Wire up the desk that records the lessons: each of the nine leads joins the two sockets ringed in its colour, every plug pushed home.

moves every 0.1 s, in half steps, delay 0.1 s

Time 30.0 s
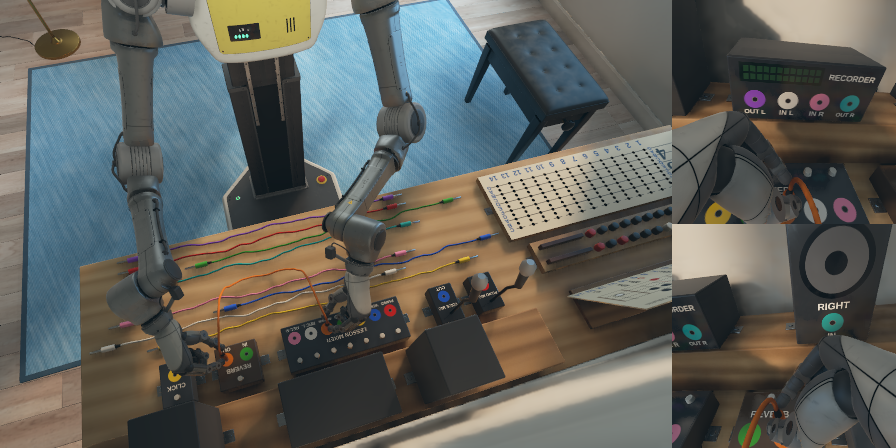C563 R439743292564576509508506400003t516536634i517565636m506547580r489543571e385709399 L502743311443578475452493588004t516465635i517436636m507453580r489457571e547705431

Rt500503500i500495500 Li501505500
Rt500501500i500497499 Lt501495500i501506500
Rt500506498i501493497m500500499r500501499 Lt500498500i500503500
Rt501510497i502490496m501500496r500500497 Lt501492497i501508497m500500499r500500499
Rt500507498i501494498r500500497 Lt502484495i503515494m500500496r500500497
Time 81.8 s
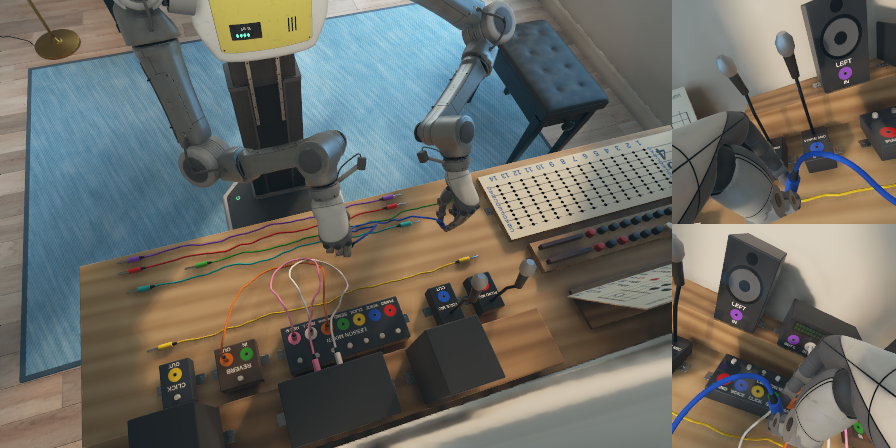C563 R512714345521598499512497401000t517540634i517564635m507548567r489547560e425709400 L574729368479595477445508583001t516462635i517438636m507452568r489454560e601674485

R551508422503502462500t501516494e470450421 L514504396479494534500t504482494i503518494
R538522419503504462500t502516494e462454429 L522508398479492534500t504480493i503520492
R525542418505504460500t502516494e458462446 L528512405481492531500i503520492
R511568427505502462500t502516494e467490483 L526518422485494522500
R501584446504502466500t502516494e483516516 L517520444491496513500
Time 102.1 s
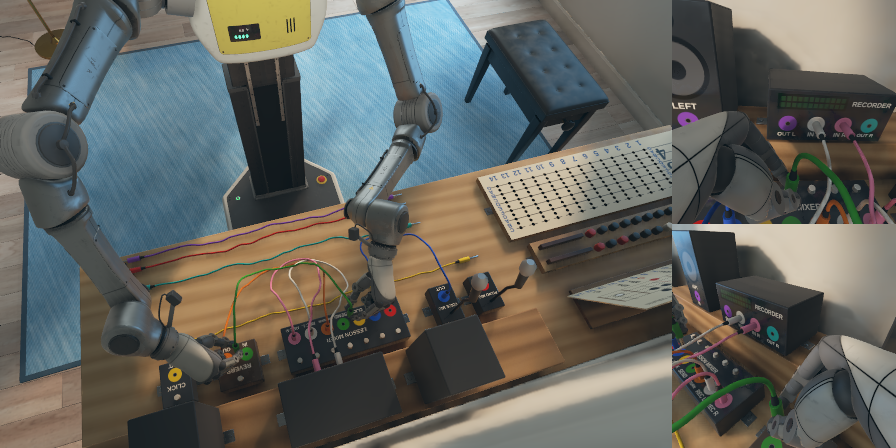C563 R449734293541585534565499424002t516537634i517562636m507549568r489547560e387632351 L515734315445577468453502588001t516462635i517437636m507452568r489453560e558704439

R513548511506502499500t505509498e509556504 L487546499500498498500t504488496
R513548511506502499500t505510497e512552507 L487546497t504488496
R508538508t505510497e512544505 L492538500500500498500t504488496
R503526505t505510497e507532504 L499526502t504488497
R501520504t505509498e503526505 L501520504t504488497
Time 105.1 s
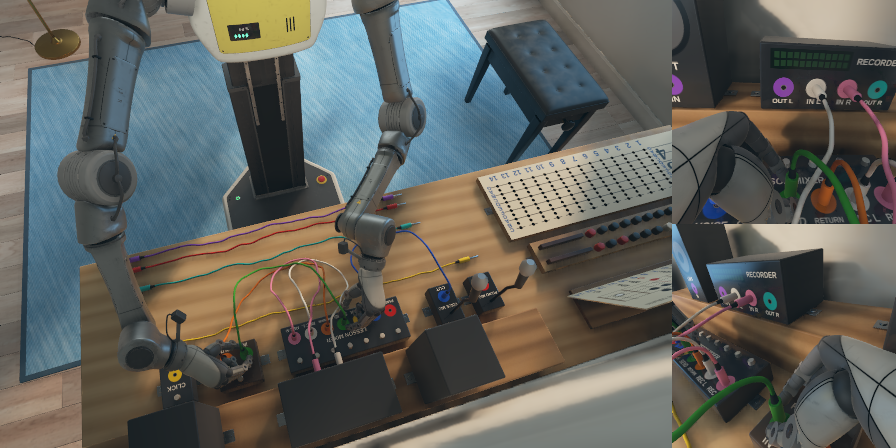C563 R451751294549575544565502424010t515532634i517569635m507547578r489543571e391665359 L512750315448579468452504587009t516468634i516431636m507453580r489457575e549708439

R500460502t500501500e469460491 L498464500r501500498
R499466506m500500501e480466493 L499468502r501500497
R499480506 L499480502
hold
hold
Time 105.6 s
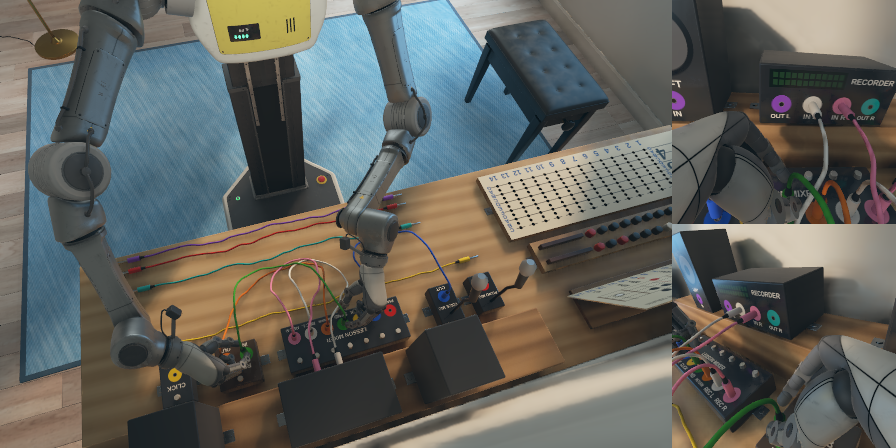C563 R451743295549575544565502424009t516533634i517568635m507547580r489543571e384656357 L511743314446578468452503588008t516467634i516432636m507453580r490457572e552707438

Rt500502500i500498500 Lt500498500i500503500
Rt500504500i500496500 Lt501496500i501506500
Ri500495500
Rt501504500i501495500 Lt501496500i501506500
Rt501504500i501495500 Lt500497500i500506500
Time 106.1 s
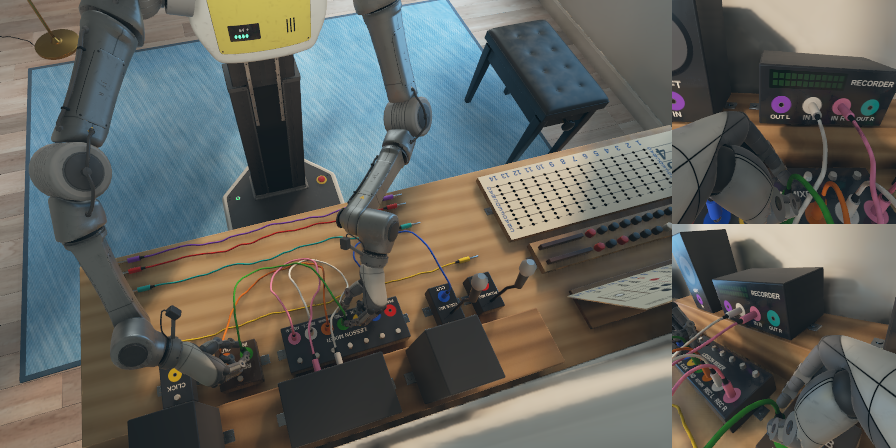C563 R451743294549575544565502424004t516536634i517565635m507547580r489543571e385656357 L511743314446578468452503588002t516464634i517437636m507453580r490457572e552707438

Ri501495500 Lt500497500i500506500
Rt500503500i500495500 Lt501497500
Rt500499500 Lt500497499i501506498
Rt501506499i501493498m500500499 Lt501489497i502513496m500500498r500500497
Rt501513496i502487495m500500497r500500497 Lt501484495i503518493m500500496
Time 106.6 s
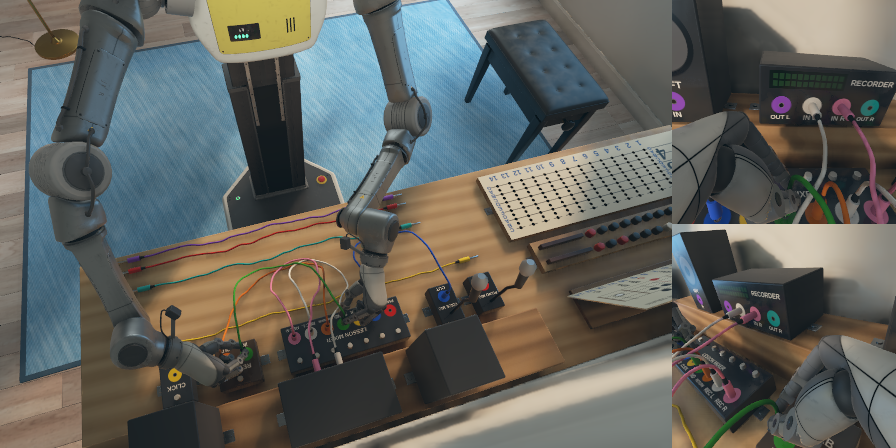C563 R451743294549575544565502424000t517539634i517560636m507547580r489543571e385656357 L511743314446578468452503588000t517461634i517441636m507453580r490457572e552707438

Rt502519493i503482492m500500496 Lt501483495i503519493r500500497
Rt502518494r500500497 Lt502483495m500500497r500500497
R501502504t502517494m500500497r500500497 L501506504t502483494m500500497r500500497
R501510504t501517494m500500497r500500497 L501512504t502482493i504520492m500500497r500500497
R501518504t501517494m500500497r500500497 L500520502t502481493m500500497r500500497
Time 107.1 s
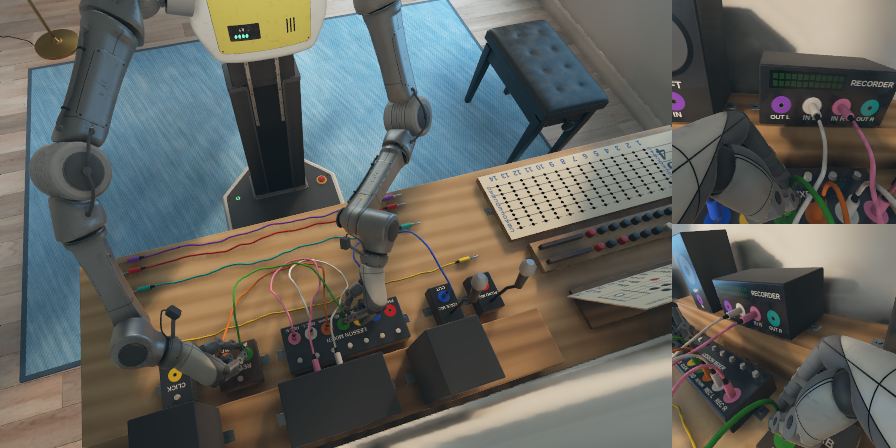C563 R451743294549575544565502424000t517541634i518558635m507547576r489543567e385656357 L511743314446578468452503588000t517460635i518443636m507453575r490457567e552707438

R500524502t501517494m500500497r500501497 L500526502t502481494m500500497r500499497
R501528504t501517494i503483493m500500497r500501497 L500530502t502482494m500500497r500499497
R501534504t502517494m500500497r500501497 L501536504t502482494m500500497
R501540504t502517494m500500497r500501498 L500540502t502482494m500499498r499499498
R501540504t502518494m500501497 L500540502t502482494m500499498
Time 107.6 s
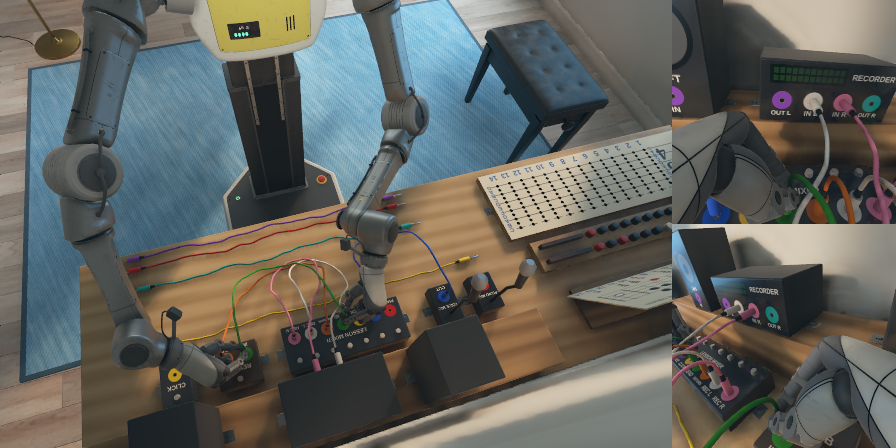C563 R451746294550575544565502424000t517540634i518558635m507547571r489544562e388661358 L512746314446577467452504588000t517459634i517442636m507453570r490456562e550707438

R501530504t502518494r500501499 L501536504t502482494m500499499r500499499
R499534506t502518494r500502499 L501538506t502482494m500499499r500498499
R499538506t502518494 L501542504t502483494
Rt502518494 Lt502483494
R501538506t502518494 Lt502483494
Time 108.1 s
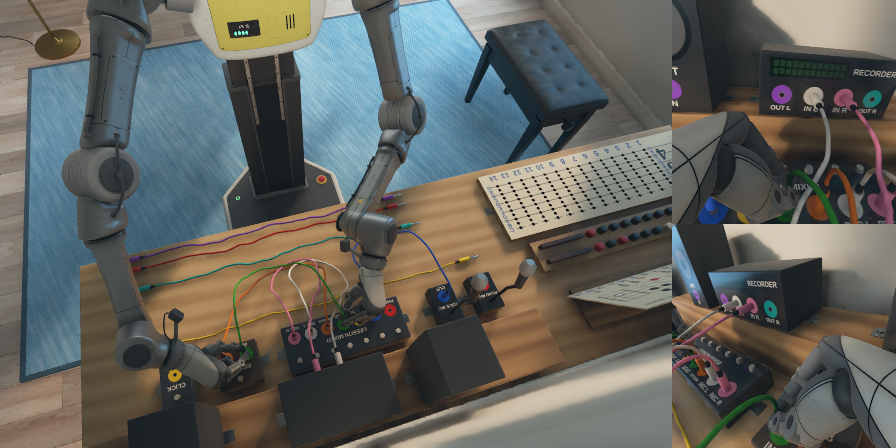C563 R451748294551575543564501423000t517540634i518558635m507548568r489547560e392667360 L511748314445577467453505588000t517459634i517441636m507451568r489453560e549708438

Rt502517494 Lt502483494
Rt502518494 Lt502483494
R499532506t502516494i503484494 L503536503t502485494i504520492m500500501r500501501
R499516506t500508497i501494497m500499503r500498503 L501520504t500493497i502510496m500501504r500502504
R499504506t499495499i499506499m500499505r500497507 L502504501t499506500i498495499m500500507r500503508e515496501
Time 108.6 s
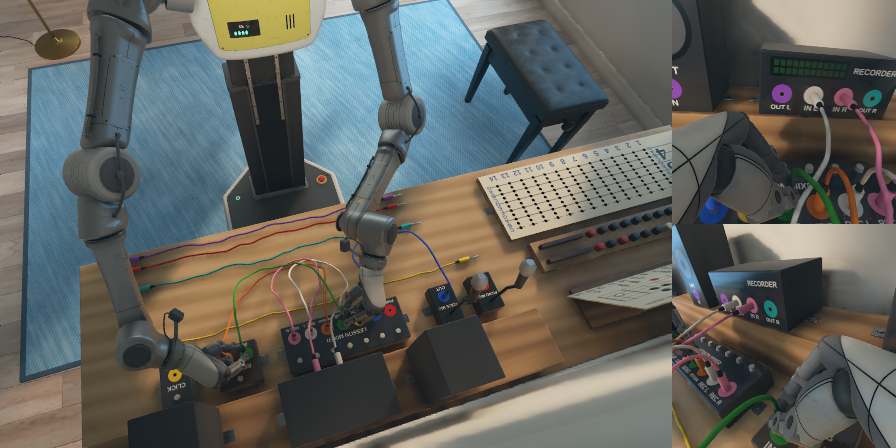C563 R451748294550575543564501423000t517541634i518559636m507548568r489547560e392667360 L511748314445577467452504588000t517457633i522441637m507451568r489454561e549708438

R501496506t498489501i498512500m500499507r500499506 L502496500t498513501i494488498m500501510r500500507e516492496
R501490506t498488501i498513501r500499506 L503492503t498513501i497487499m500501508r500501506
R499488506t499490501i499510501r500499505 L499490506t498511501r500501504
R497482505t500497500i500503500m500500502 L502482508t499503500i499497500
R489468497m500500502 L511470512m500500501
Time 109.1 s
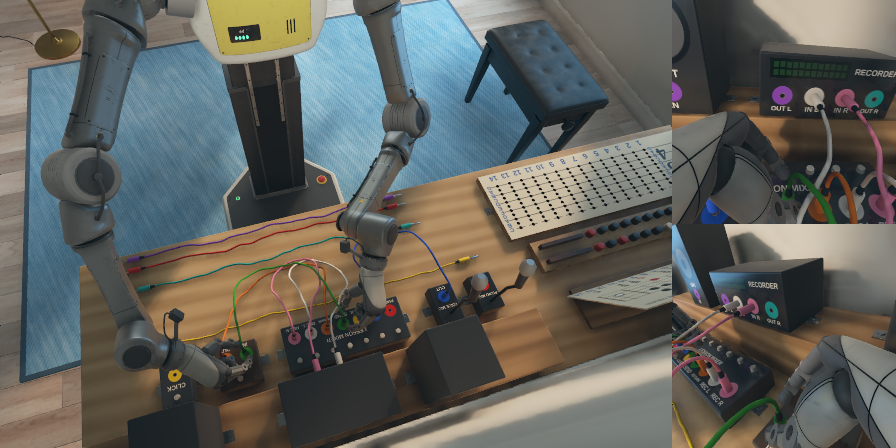C563 R451747294549575544565502424015t515528634i516572636m507547576r489543570e387660358 L512747314446578468452503588015t515472634i516428635m507453580r489456571e551708438

R483450490497502505500t500502500i500499500m500500502 L518450514501500496500t501498500i500501500
R482430494492504516500m500500502 L519430518506502484500
R481418507486506526500m500500502 L520418524512504472500
R477416522481506531500m500500502 L527420535515504468500e556448470
R469432534481506533500 L538436546517504467500e558450478
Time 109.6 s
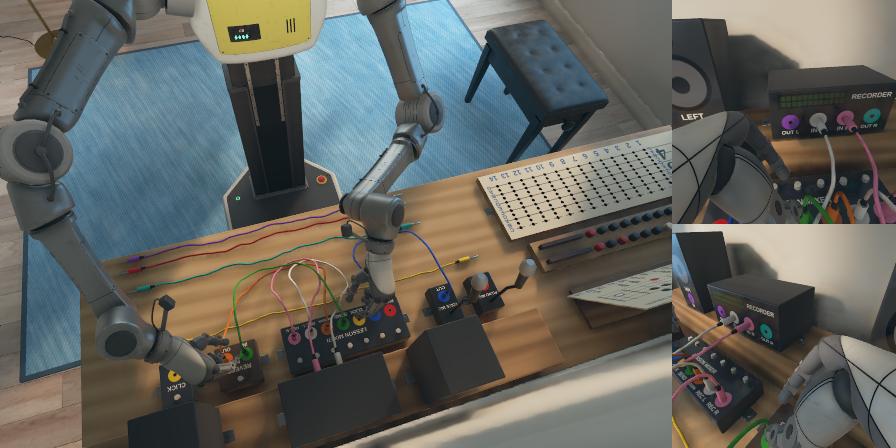C563 R446730293540584536561505421013t515530634i517572636m507547579r489543571e376641355 L517730319457586473454504588013t515470634i516428635m507453580r489457571e559703438

R464456538483506533500 L550458554517504467500e557456490
R460480537483506533500 L559478558517504467500e554462501
R459496535483504533500 L566494558516504465500e549464509
R457500533483504533500 L569500557516504465500e548464511
R458502529483506533500 L571502555517504467500e546464511
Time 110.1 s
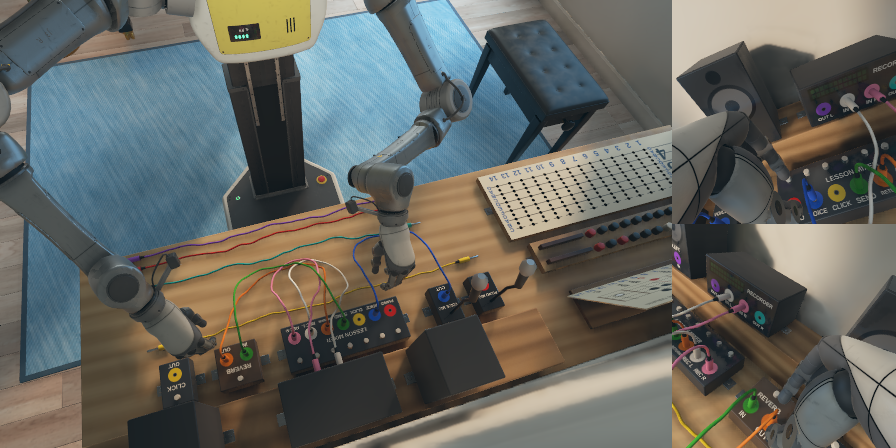C563 R434722301515597519555508417013t515530634i517572636m507547580r489543571e366616358 L532722333485598486458506590013t515470634i516428635m507453580r489457571e573693438

R457504525483506533500 L572502552515504468500e542466512
R458506523483506533500e524458496 L574506550514502466500e538466513
R459512518482506535500e520472497 L575512548516502465500
R461520516482506535500e523490492 L574518544517502467500
R462528511484506535500e522502490 L573524540517504467500
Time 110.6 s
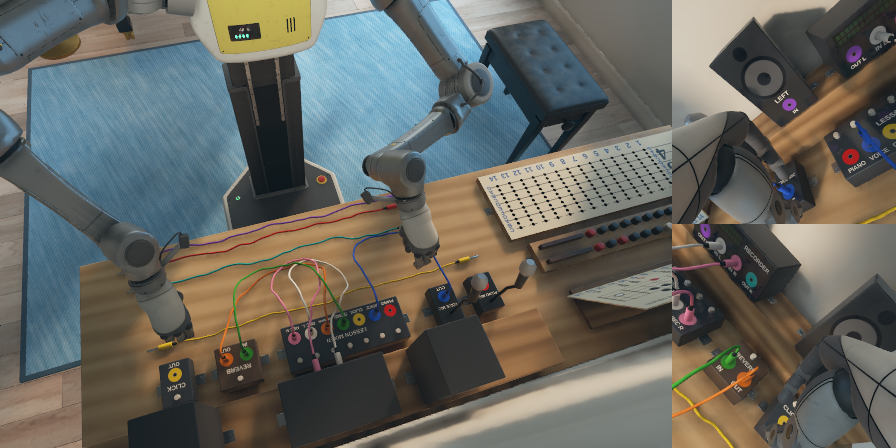C563 R422723306486599503547509412013t515530634i517572636m507547580r489543571e367606359 L552724347514599500462506592013t515470634i516428635m507453580r489457571e584686444

R463532507483506533500e524516488 L574530535515504468500
R464540503481506533500e523530486 L575536531515502468500
R467544498481508533500e525544484 L575540527514502466500
R468548495482508535500e525558484 L574546523514504466500
R470552495481506533500e523570486 L572550524515504468500
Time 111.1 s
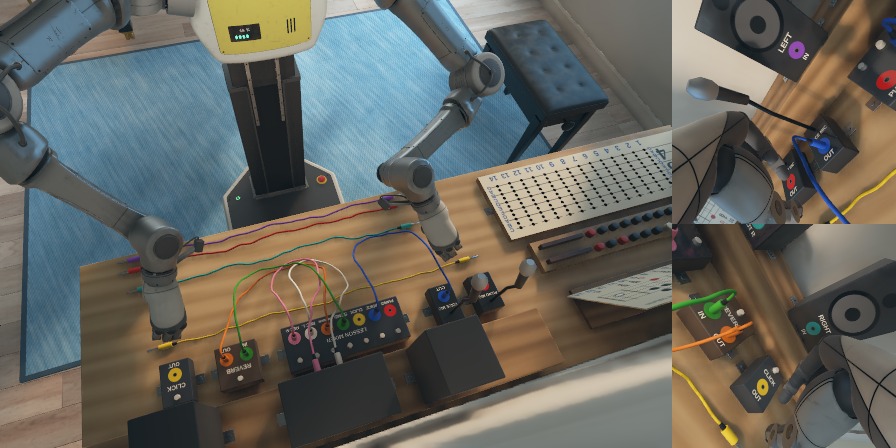C563 R411731305458590489538507408013t515530634i517572636m507547580r489543571e372613356 L573732355543589512466504594013t515470634i516428635m507453580r489457571e590681448

R470558495481506533500e520584491 L570554524515502468500e502496500
R471562493481506533500e517596496 L567558523515502468500e495504497
R472566494481506533500e517606502 L562562520515504468500
R476568495483506531500e520608507 L554566518513504468500
R481566496486506526500e516604515 L543562514510502473500
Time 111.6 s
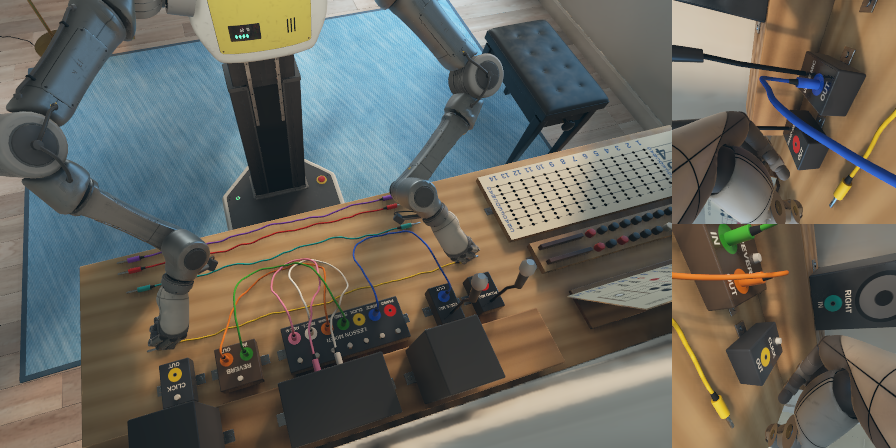C563 R402745303433571479532502405013t515530634i517572636m507547580r489543571e376636354 L593746361568571521469501595013t515470634i516428635m507453580r489457571e590682449

R489556498490504517500e512582516 L523550511506502484500
R495542503494502508500 L508534506504502493500
R499522502497500503500 L500518502
hold
hold
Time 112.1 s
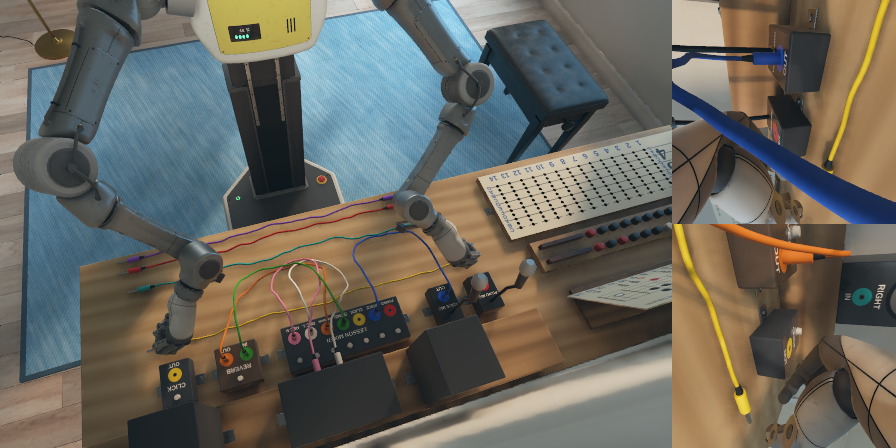C563 R400755302425562477529499404013t515530634i517572636m507547580r489543571e379654357 L597755362575562524471499596013t515470634i516428635m507453580r489457571e586686447

hold
R498520500500502500500 L500518500
R500538498 L500538498498502499500
R500548500502502501500e513542511 L498546499
R500542500e504544516 L498540499
R499536502 L500532500
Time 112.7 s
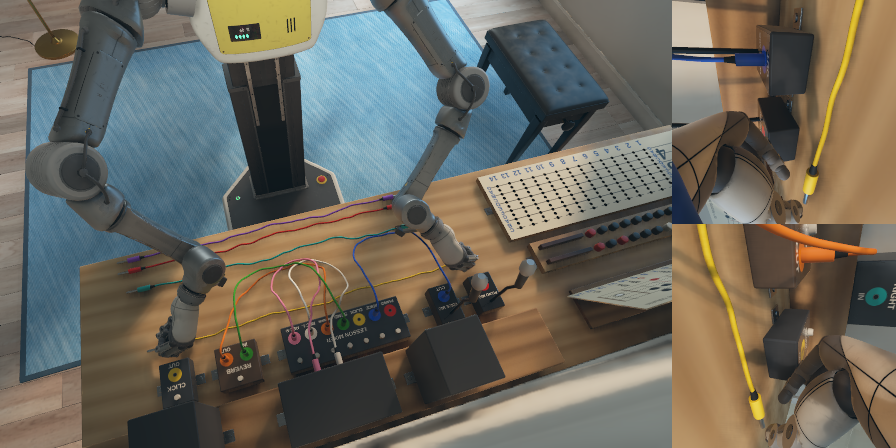C563 R400761302424561479527500404013t515530634i517572636m507547580r489543571e381660359 L597761362576561522471500596013t515470634i516428635m507453580r489457571e583689446

R499526502 L499524502
R500514502 L499514502
hold
hold
Rt500502500i500497500 Lt501498500i500501500
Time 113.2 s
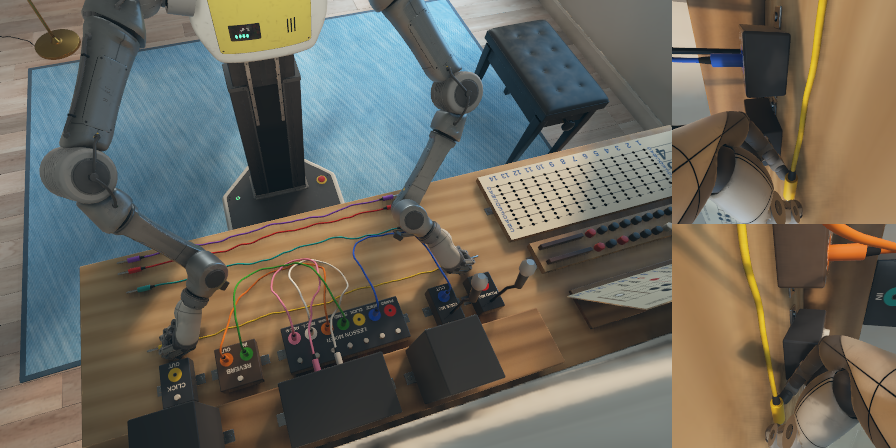C563 R400766302424561479527500404013t515530634i516572636m507547580r489543571e382665361 L597766362576561522472500596013t515470634i516428635m507453580r489457571e580691446

Rt501505500i501494500 Lt501495500i500504500
Rt501505500i501494500
Rt501505500i501492500 Lt501495500i500505500
Rt501505500i501491499 Lt501495500i501505500
Rt501505500i501490499 Lt501495500i501505500
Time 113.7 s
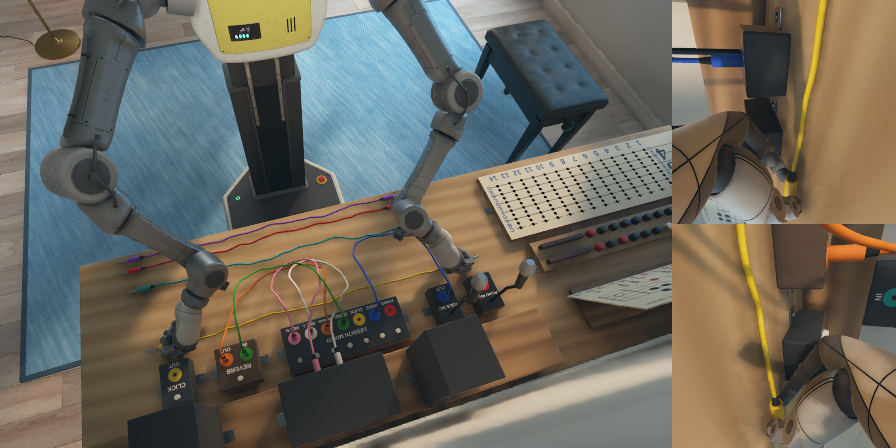C563 R400766301424561478527500404006t516535635i516568637m507547580r489543571e382665361 L597766362576561522472500596006t516466635i517433635m507453580r489457571e580691446

Rt501505500i502490499 Lt501494500i501505500
Rt501504500 Lt501494500i500506500
Rt501506498i502491497m500500499 Lt500496499i500504499
Rt501512496i502486495m500500497r500500497 Lt501490496i501509496m500500497r500500498
Rt501516494i503482493m500500496 Lt501485494i502514494r500500497
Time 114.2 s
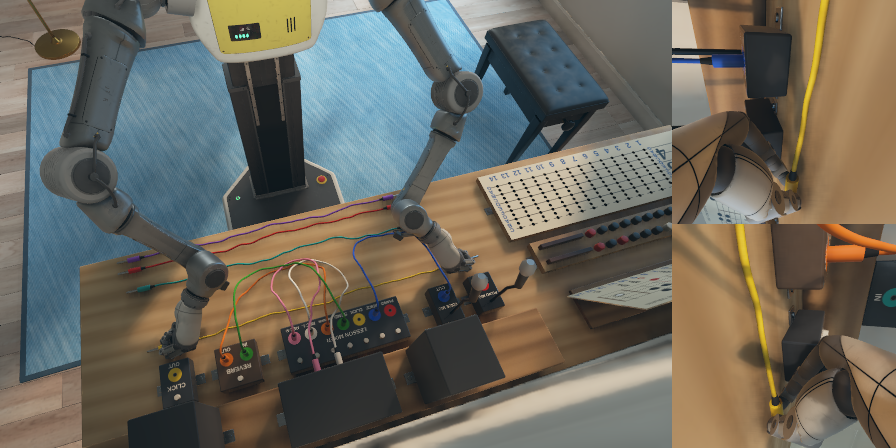C563 R400766301424561478527500404001t516538635i517564637m507547579r489543571e382665361 L597766361576561522472500596002t516463635i517436636m507453580r489457571e580691446

Rt501515495r500500497 Lt501484494m500500496r500500497
Rt501516495i503481494m500500497r500500497 Lt501484495m500500497r500500497
Rt501515495m500500497r500500497 Lt501485495m500500497r500500497
Rt501515495i503482493m500500497r500500497 Lt501485495m500500497r500500497
Rt501516495m500500497r500501497 Lt501485495m500500497r500499497
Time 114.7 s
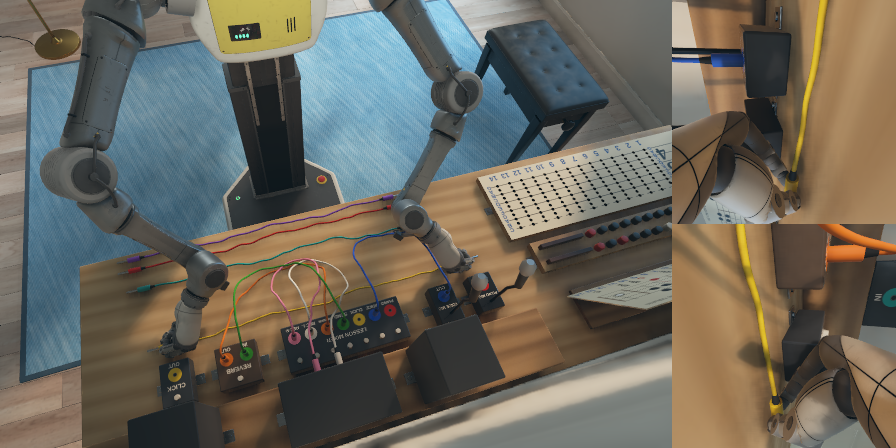C563 R400766301424561478527500404000t517539635i517563637m507547574r489543566e382665361 L597766362576561522472500596001t516462634i517437635m507453575r489456566e581691446

Rt501516495m500500497r500501497 Lt501485495m500500497r500499497
R499502504t502518494i504480493m500500497r500501497 L499498502t502482494i503515495m500500497r500499497
R499482504t502519493i504478492m500500497r500501498 L498478500t502481493i503517494m500500497
R499454504t502519493m500501497r500501498 L499452502t501483495i502515495m500500497r500499498
R499422513t502517494i502481492r500501499e469432483 L494422510t501490497i501510497m500499497e539462509
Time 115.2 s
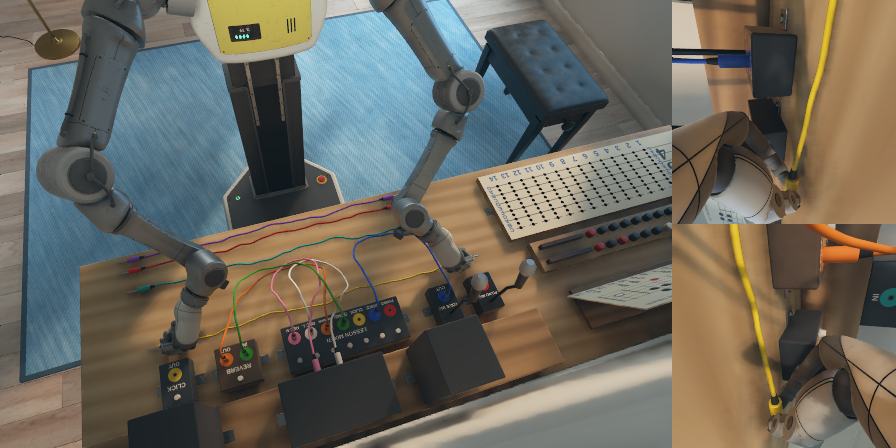C563 R400763302424561479528501404000t517539635i518563637m507547569r489545561e381664361 L597763361576562522472500596000t517461634i517437636m507452570r489455562e581691446

R497408530t502515495i502483494r500502499e461422485 L488410526t500491497i501509497r500498499e545456518
R486430561t502517494i502481493e456442496 L479432557t501489496i502511496e540470536
R477464590t502519493i503479492e454470507 L470466588t501486495i502513495e529488553
R470490606t502520493e458490514 L465490603t501484495i502515495e523498560
R467498611t502520493e461500518 L466500605t501483494i503516494e517500562
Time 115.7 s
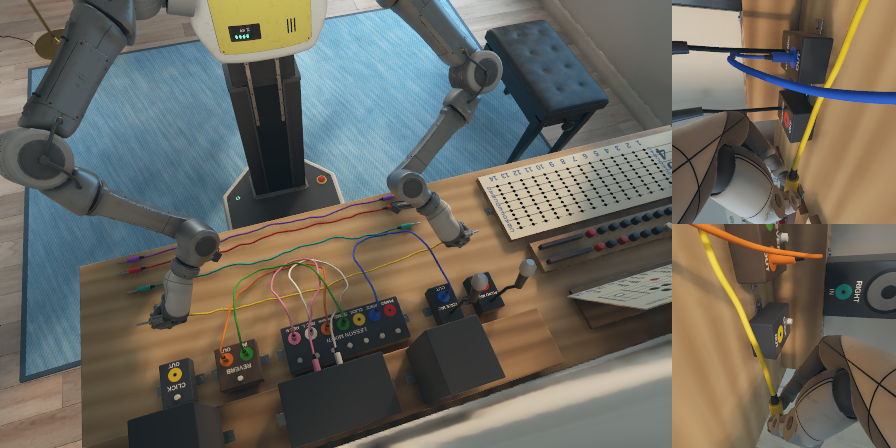C563 R397747316424562478528500404001t517539634i517563636m507548568r489547560e370651359 L592747375576562521472501596001t517462634i517437635m507451568r489453560e591683455

R465502611t502520493i503478491e463506519 L468504607t501481493i503518493e513500563
R465502611500502500500t503520493e462508522 L468502607t501481494e513498563
R466494605502504491500t502520493e452500524 L458488599499500506500t501481494e515492560
R467484594504504483500t503520493e441484529 L448472581500502516500t501482494e517486552
R475476566506504474500t503520493e433464531 L440466531500504525500t501482493e512486522
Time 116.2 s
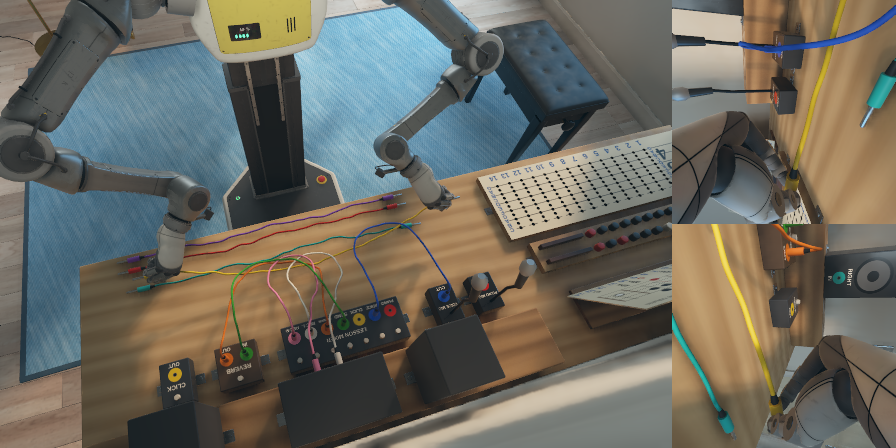C563 R389746344427565479527500404000t517539635i517563636m507548568r489547560e359652365 L582745401573565520473500596001t517461634i517437635m507451568r489453560e595683472

R483476533507504468500t503520493e427456538 L435468479499506529500t501482493e503494485
R491480498508504465500t503520493e426454543 L433470438499506531500t501482493e495502456
R496484474508504465500t503520493 L434468421499506531500t500487496i502513496e490504443
R498484467506504466500t503520493 L432464422497506532500t500489496i502511496e487504439
R497482472506504466500t503520493 L429460429497508530500t500491497i502509497e485502440
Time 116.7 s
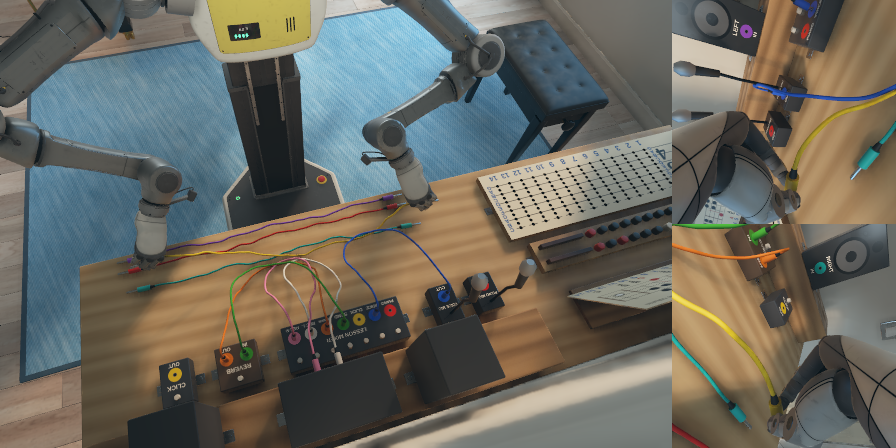C563 R387740347448585486523498403001t517539635i517563636m507548568r489547560e341642374 L564736390555582516479495598001t517461634i517437636m507451568r489453560e595682469

R496476476506504466500t503520493 L427454436497508530500t500492498e485502438
R499470478504504464500t503520493 L426448440497508530500t500490497e483498438
R504468481506504464500t503520493 L425446446497506532500t500491497i501508497e484496442
R505464480506502464500t502518494i503480493 L426444450496506534500t500491497
R510466475507502461500t503520493i504479492 L428450460496508534500t500491497
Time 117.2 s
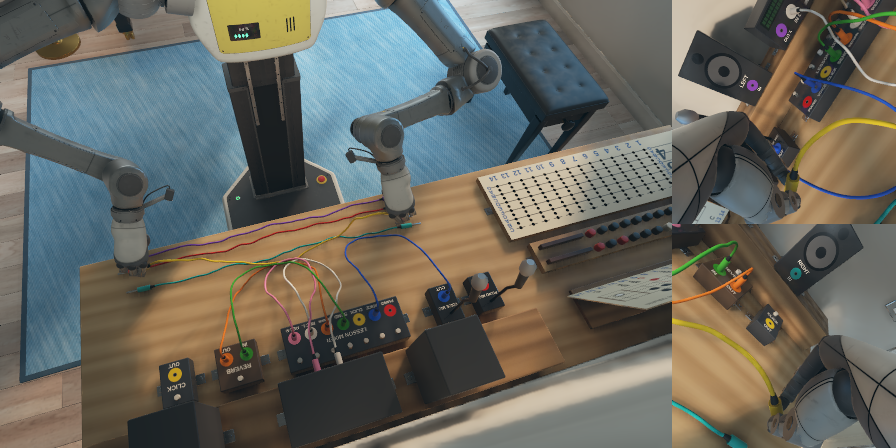C563 R388734340477597492519497402001t517539635i517563636m507548568r489547560e331630383 L544724374531594512487492599001t517462634i518437635m507451568r489453560e591683454

R513474468507504461500t503520493 L433456469496508534500t500491498
R517486451507504461500t503520493 L438466472496508534500t500491498
R518494432505504462500t502520493i502478491 L445476468496508534500t500491498
R519500417505504462500 L453488443496508536500t500489497i501511497
R520502413507504461500 L466496418496508534500t501487496i502512496
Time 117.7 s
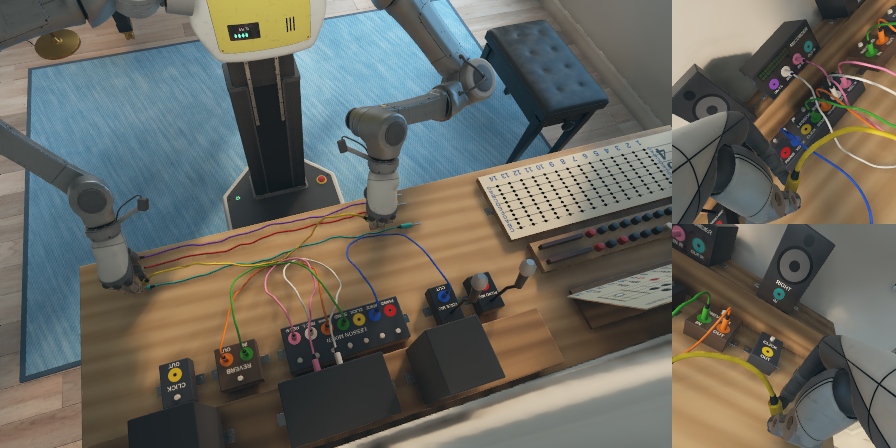C563 R394729327511599499515497401001t517539635i517562636m507548568r489547560e326625389 L525714364502600508497492600001t516462635i517437635m507451568r489453560e586685446

R521504408507504461500 L478500400496508534500t501486495i502514495
R524504406505506462500 L486502392496508534500t501484494i503516494
R524504404505506462500 L496504390496506534500t501482493i503518493e479484447
R523506402505506462500 L507508391496506534500t501481493
R524510404503504462500 L520524396493506532500t501482494
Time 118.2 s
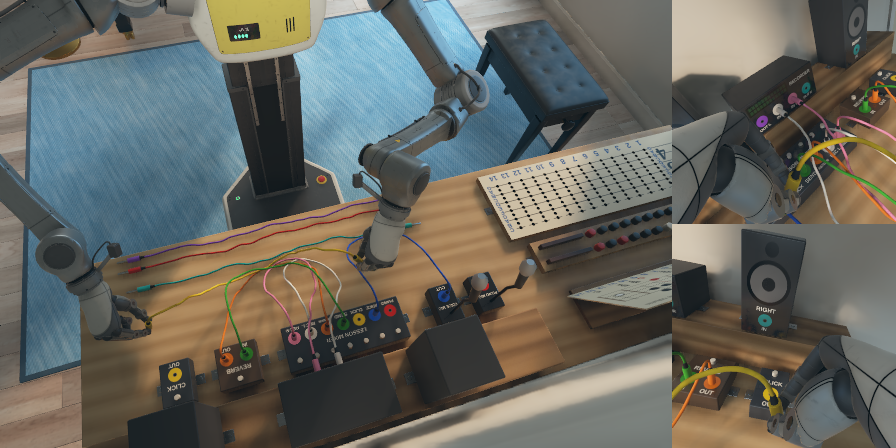C563 R401729302544590505511500401001t517539635i517562636m507548568r489547560e330637385 L519714336473596508506494600001t517461634i518437635m507451568r489453560e580684434

R525516409504504466500 L529546407493506532500t501482494
R521520427503504477500 L532568426495506530500t501482494
R517520451501504487500 L527582450496504528500t501482494
R509518477 L517574477496502517500t501482494
R503512495 L509552496t501482493
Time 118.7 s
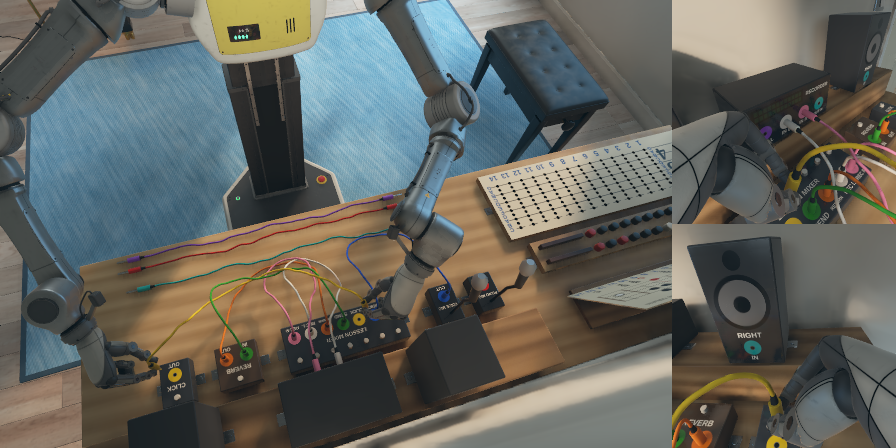C563 R406733283563577507509502400001t517539635i517562636m507548568r489547560e342653377 L523728316448585508513499599001t517461634i518437635m507451568r489453560e572683425

R501506504t503517494i503482493 L503528505498498499500t501482493
Rt502512497i502487496 Lt501482493
Rt502510497i502489496 Lt501488496i501513495
Lt500492498i500509497
Lt500492498
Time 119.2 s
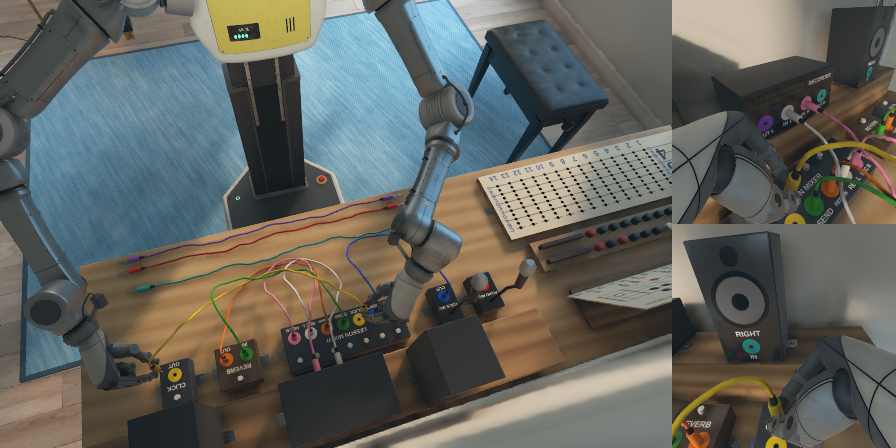C563 R406734283563578506508501400002t516538635i517562636m507548568r489547560e343655377 L523733316448585507513500599001t517461634i518437635m507451568r489453560e570686425

Lt501491498i501508498
Lt501490497
R501498504 L503500503
hold
L503502503t500492497i501509497
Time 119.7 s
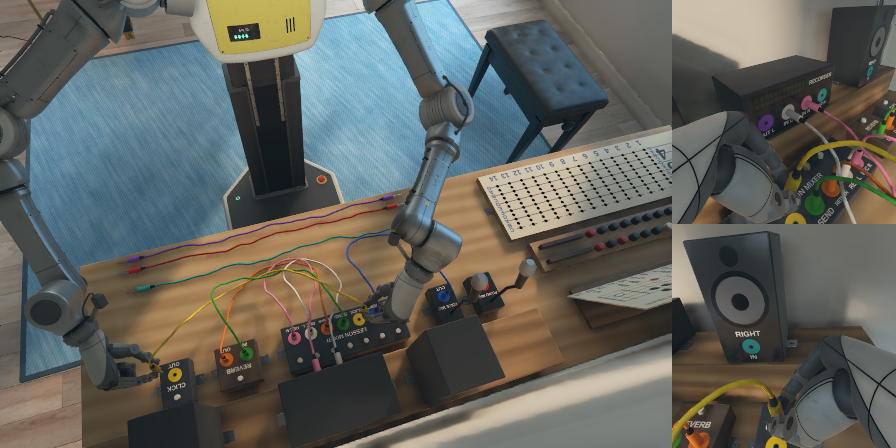C563 R406734283563578506508501400002t516537635i517562636m507548568r489547560e343655377 L524733316448585507513500599001t517461634i517436636m507452568r489453560e570686425

hold
hold
hold
R503502503 L501502504
R507516502501500498500 L497518503501500506500
R513534501505500497500e526526489 L493536504503500512500
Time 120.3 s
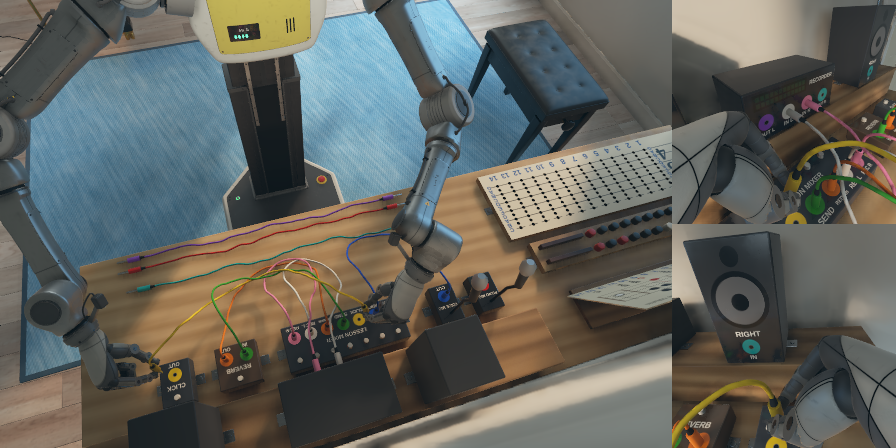C563 R406734283563578506508501400002t516537635i517562636m507548568r489547560e343655377 L524733316448585507513500599002t516462634i517437635m507452568r489453560e570686425

R516546500508502498500 L491550504504500516500
R516546500508502498500t503512496i501490497 L493552504504500516500t500491497
R511538502 L495542503502500510500t501489497i502510497
R505528503 L499528504501500504500t501487496i502512496
R501520504t503511497 L501520504t501489497i502510497
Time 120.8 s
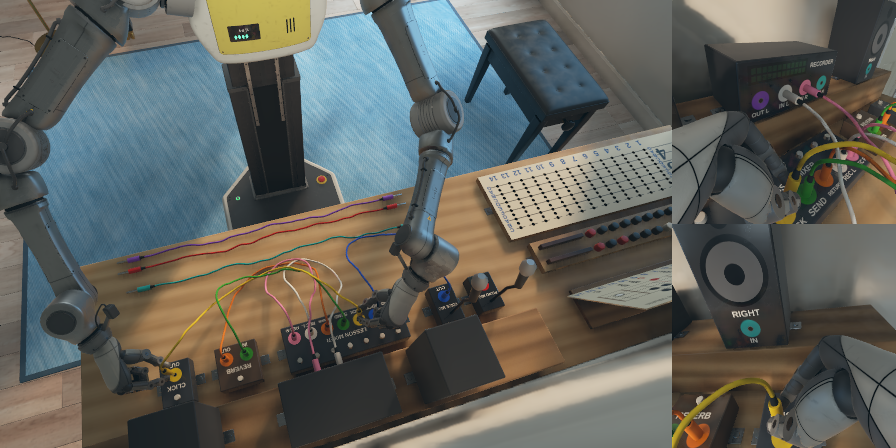C563 R410744283565576510507506400001t516538635i517563636m507548568r489547560e350662375 L521744316438578509513499599001t516462634i517437635m507452568r489453560e564689423

R501514504t503511497 L503518503t501491497i501508497
R503510503t503511497 L502512501t501491497
Rt503511497 Lt501489497i501510497
Lt501487496i502512496
Lt501485495i502514495
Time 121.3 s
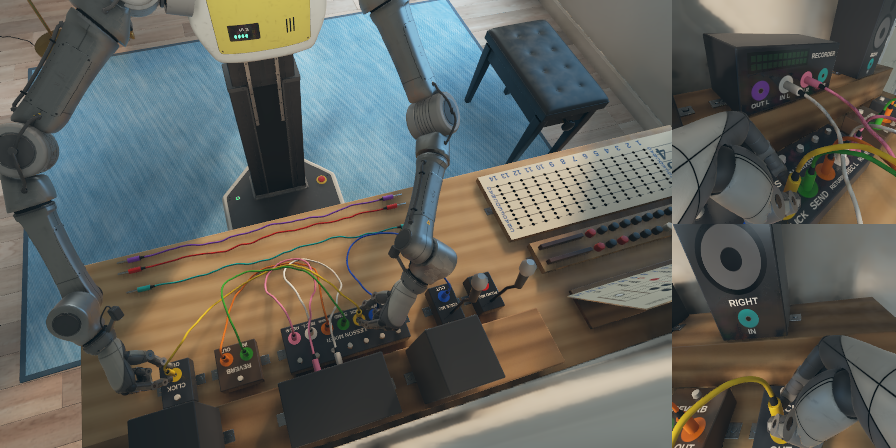C563 R410748283565576509507506400001t516538635i517563636m507548568r489547560e352665375 L521747317438578509513498599002t516462634i517437635m507452568r489453560e563690423

Lt502483494i503515494
R500500502t503511497 L502504501500500502500t502482494i503516494
R500508502t503511497 L509512502501500514500t502481494i503517494
R500514502t503510497r500499500 L513520501502500526500t502481494
R502518501t503510497 L508522500503500522500t502482494
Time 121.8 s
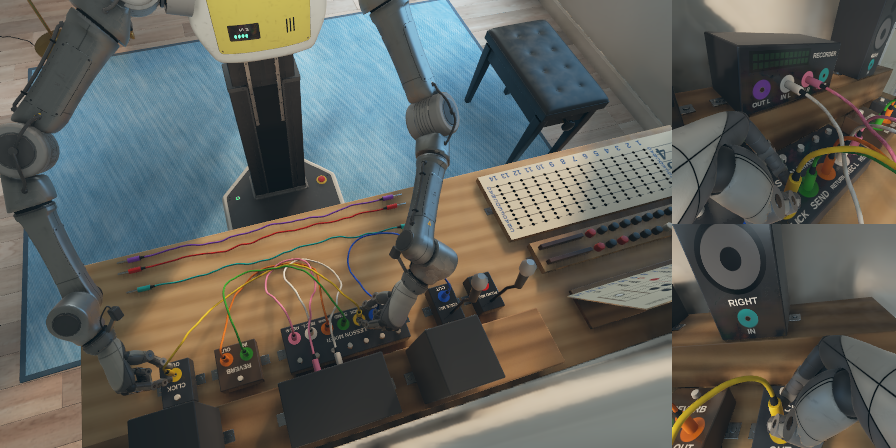C563 R410748283565576509507506400001t516538635i517563636m507548568r489547560e352666375 L522748317436576510513498599001t516462634i518438635m507452568r489453560e562690422

R502518501 L502520501t502481494
R502518501t503512496i502488496 L500520502500502502500t502481494
R502514501t503514496i502486496 L500520502t502482494
Rt503516495i502485495 L499518502t502482494
R502504501t503512496i502488496 L499514502t502482494i502516494
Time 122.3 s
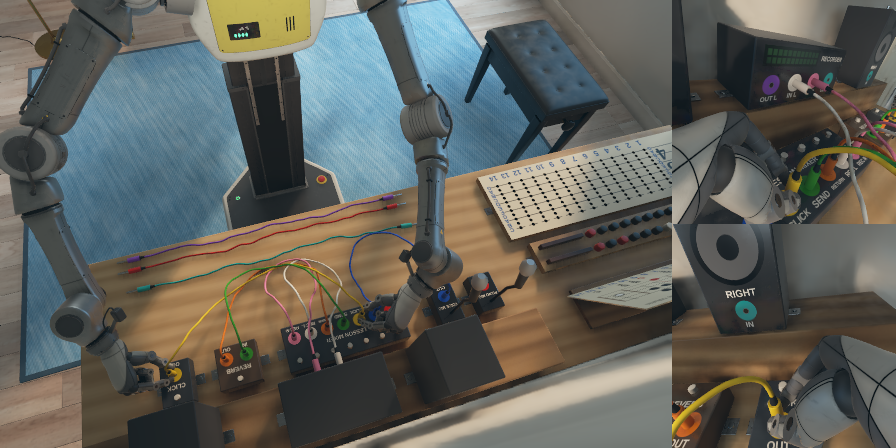C563 R410751283565576509507506400001t516538635i517563636m507548568r489546560e355669375 L523750316429570510513499599001t517462634i518438635m507451567r489453560e558689419

Rt501504499i501496499 Lt501487496i501511496m500500502r500501502
Rt500499500i500501500 Lt500497499i499501499m499501508r500503507
Lt499504500i498495500m499500508r500501507
Rt500499500i500501500 Lt499505500i498494500m499501509r500502508
Ri500501500 Lt499506500i499494500
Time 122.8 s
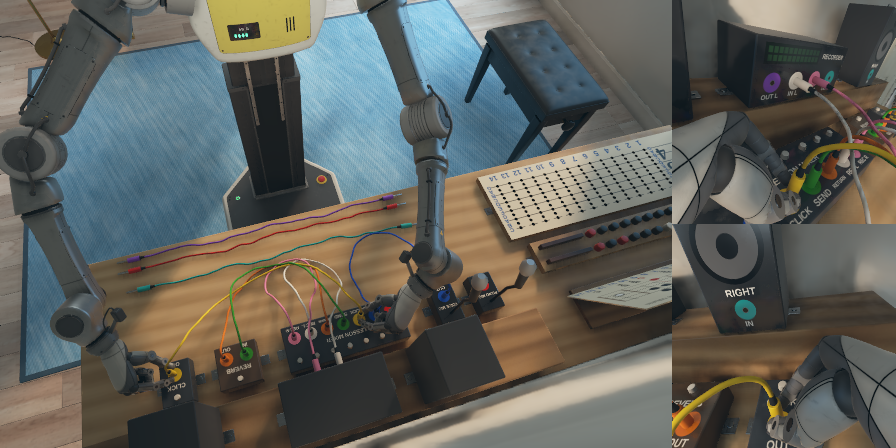C563 R410751283565576509507506400004t516536635i517564637m507548568r489546560e354669375 L523751316429570510513498599002t516462634i517436635m507452574r489455566e558689418

Rt499497500i499503500 Lt499504500i499498500m500501504
Rt499495499i499506499m500500502r500499503
Rt499496499i499504499m500500505r500498506
Rt500499500m500499504r500497507
R502498501t500501500m499499507r500499506 L499502504
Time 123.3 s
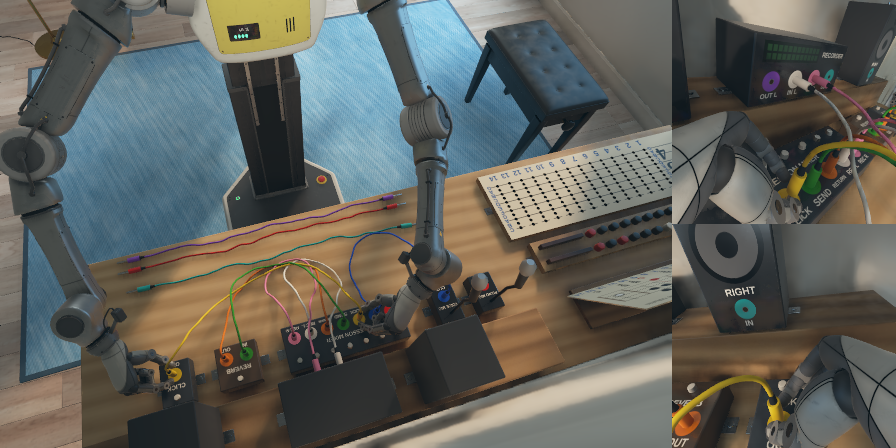C563 R410751283565576509507506400010t515532634i516569636m507548570r489545563e354668375 L523751316429570511513498599009t515468634i516432635m507453580r489457571e558689418

R502482501i500499500m499500505r500500505 L497486505
R503466503m500501504 L497470505
R503460505m500500502r500500502 L499462502t500499500
R503466505m500500502 L499464502
R503478503m500500502 L499478502
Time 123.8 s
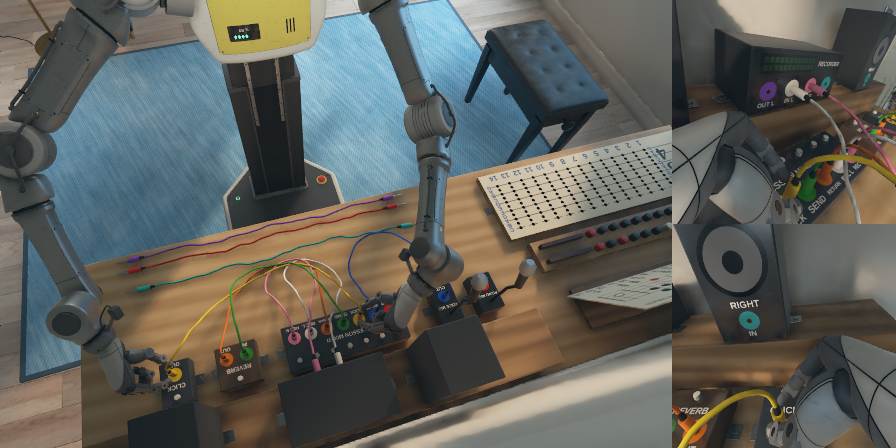C563 R410746283564576509507506400009t516533634i516569636m507548577r489544571e350664375 L522746316429570511513498599010t515469634i516432635m507453580r489457571e561689421

Rm500500502 Lt500499500
Rm500500502
Rt500501500i500497500 Lt500499500i500501500
Rt501504500i501494500 L501500504t501496500i501504500
Ri501494500 Li501504500
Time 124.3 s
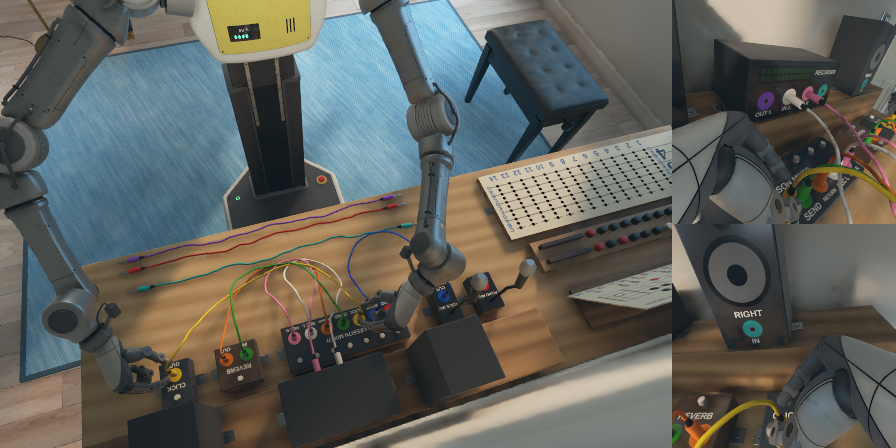C563 R410743283564576509507506400009t516533634i516568636m507547580r489544571e349661375 L522743316429569511513498599008t516467634i516432635m507453580r489457571e562689421

Rt501504500i501494500 Lt501496500i501505500
Rt501504500i501494500 Lt501496500i500504500
Ri500494500 Li500504500
Rt500504500i500494499 Lt500501500i500501500
Rt501504500i500499499 Lt500496498i501505498m500500499r500500499
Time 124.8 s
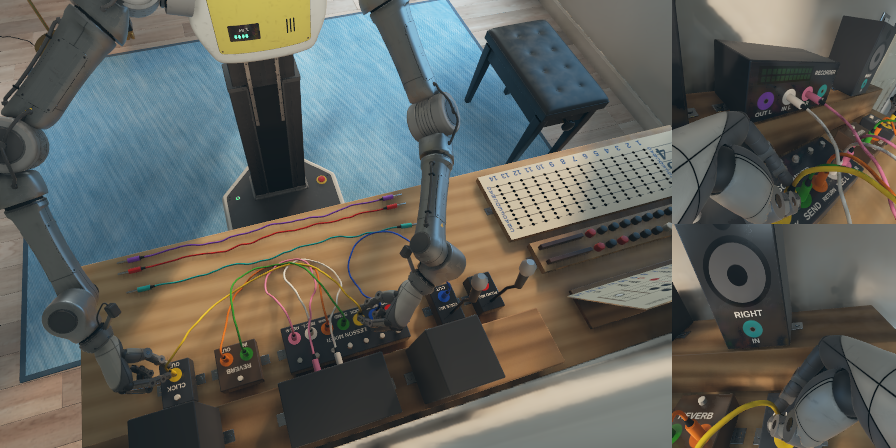C563 R410743283565576509507506400000t517539634i518559636m507547580r489544571e349661375 L522743316429569511513498599001t516462634i517437636m507453580r489457571e563689421

Rt500501500i501495499 Lt501493498i501507498m500500497r500500497
Rt501507498i502489497m500500499r500500499 Lt501492498m500500496
Rt501513495i503482494m500500496r500500497 Lt500494499r500500497
Rt502519493i504478491 Lt500494498m500500497r500500497
R501502504t502518494m500500497r500500497 Lt500494498i501506498m500500497
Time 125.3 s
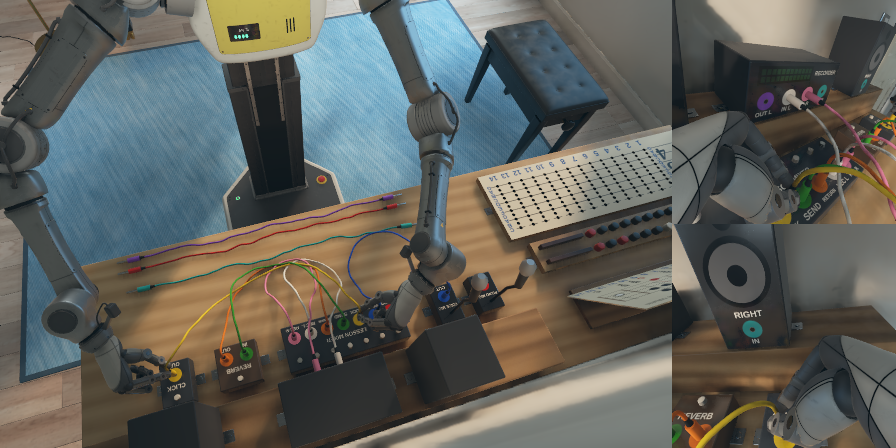C563 R410743283565576509507506400000t517539635i518557636m507547579r489544570e349661375 L522743316429569511513498599000t517460634i518440635m507453577r489457568e563689421

R501508504t502518494i504480492m500500497r500500497 L500508502t500494498m500500497r500499498
R501516504t502518494m500500497r500500497 L500516502t500494499
R501524504t502518494m500500497r500500497 L501524504t500494499
R501530504t502518494m500500497r500501497 L503530503t500494499
R500536502t502518494m500500497r500501497 L500534500t500495498m500500501r500500501
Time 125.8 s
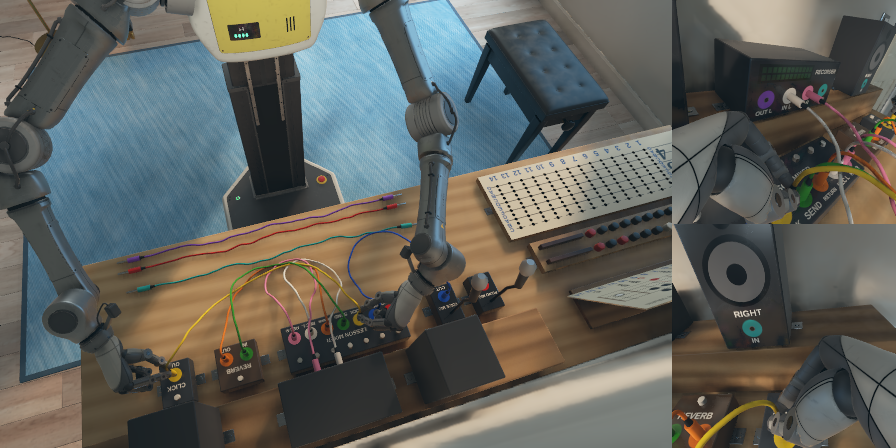C563 R410743283565575509507506400000t517540634i518557636m507547573r489544565e350663375 L522744316429569510513499599000t517460634i518440635m507453573r489456565e561689421

R503540503t502518494m500500497r500501497 L498534500t500495499
R501536504t502518494m500500497 L499536504t500495498
R501538506t502518494m500501497r500501498 L499536504
R501544506t502518494r499502499 L497536503
R501544504t502518494 L496536501
